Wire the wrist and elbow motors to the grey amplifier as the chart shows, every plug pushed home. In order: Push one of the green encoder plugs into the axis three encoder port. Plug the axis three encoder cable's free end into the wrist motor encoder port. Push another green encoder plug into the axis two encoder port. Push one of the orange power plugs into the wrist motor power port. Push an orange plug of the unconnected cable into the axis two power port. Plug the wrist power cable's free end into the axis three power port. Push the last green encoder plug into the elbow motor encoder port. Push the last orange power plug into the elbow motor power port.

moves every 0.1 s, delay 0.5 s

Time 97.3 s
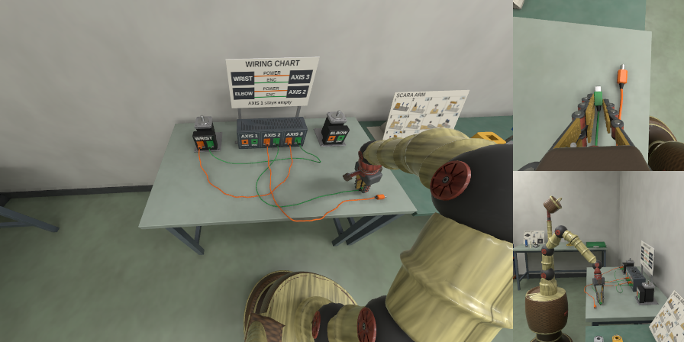C553 R623667355536593509524500403017e566538272

R496482500500496500500
R495476503500492500500
R496471509500487500500
R497471515500484500500
R498474520500482501500
R499477524500481501500
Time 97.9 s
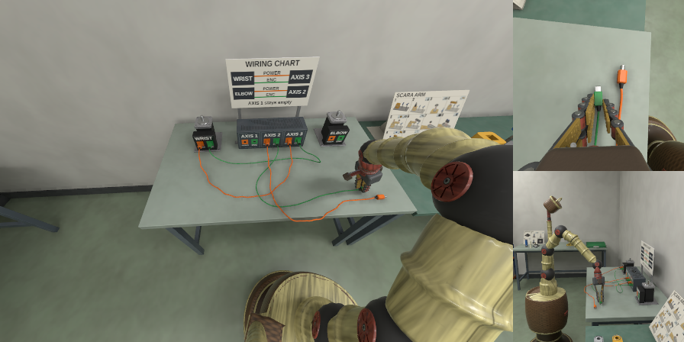C553 R622665355536593509524500403017e566537271

R500481527501481500500
R500484530501480500500
R499489532501480500500
R500492532501481500500
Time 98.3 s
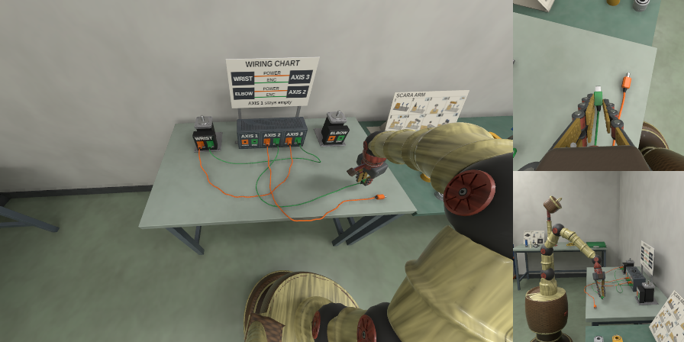C553 R621654359534593515541500409017e564534266

R500495532501481500500
R500497533501480500500
R500500533501480500500
R501503532501481500500
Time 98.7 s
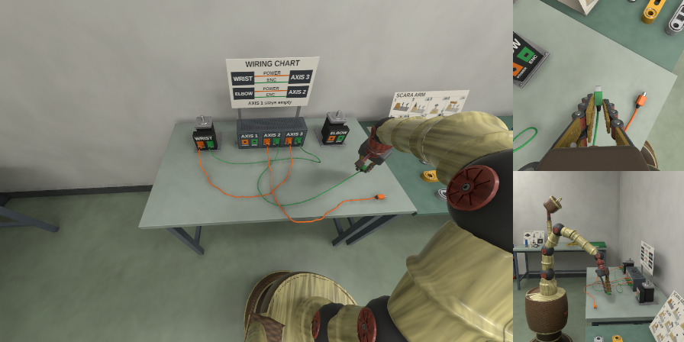C553 R620646371528593524565500424017e565534268

R501505532501481500500
R500506531501480500500
R500509531501480500500
R500511529501481500500
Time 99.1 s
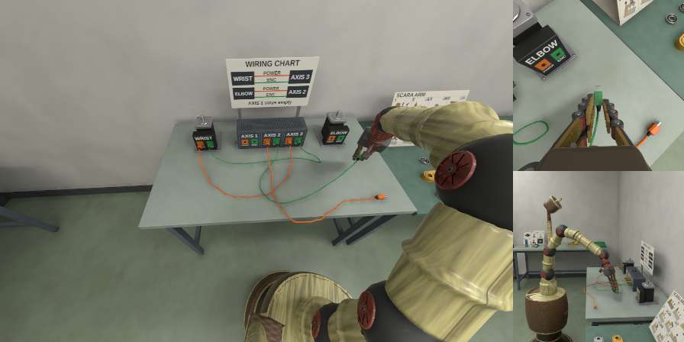C553 R620645385520593531584500446017e568537275

R500512526501482500500
R499511523501484500500
R499509516501488500500
R499505510501493500500
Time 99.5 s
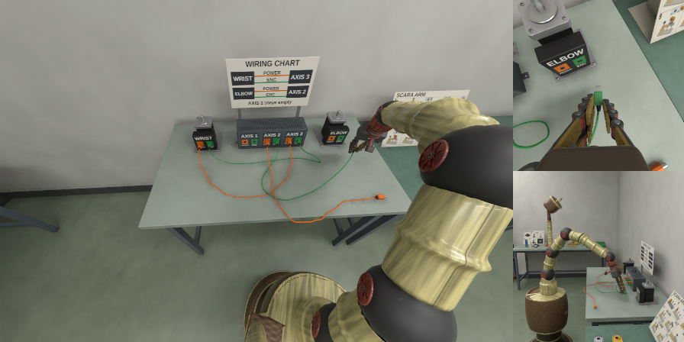C553 R620647399510593535596500473017e573543285

hold
R499499499500499500500
hold
R500499499
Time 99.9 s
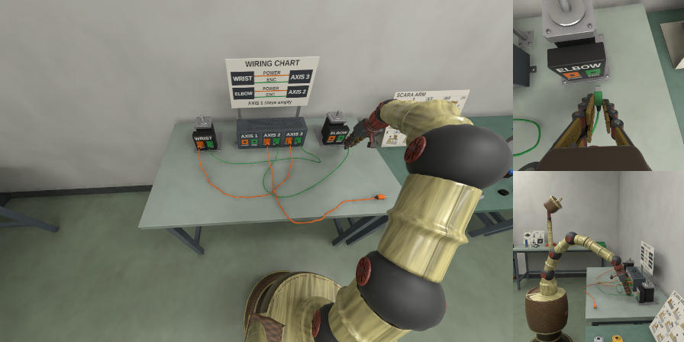C553 R620653411500593537600500499017e579551296

hold
hold
hold
hold
